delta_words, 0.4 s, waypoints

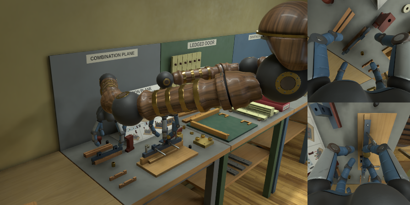R 58 618 1268, 1 100 -1, -3 -1 -100, 45, tips 0 -31 179, 31 -1 179, 3 33 180, -30 -1 178. L -203 613 1207, 0 100 0, 73 0 69, 129, tips 0 75 179, 74 0 179, 0 -74 179, -74 0 179. Base. Camera 728, 0 33 94, 100 -1 0

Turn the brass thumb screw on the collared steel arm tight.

R right 10 near 34 tipaway 1 close 3t500500500i499500500m496497500r500500500 L right 1 away 1 tipaway 0 open 1t500500500i500500500m500500500r500500500
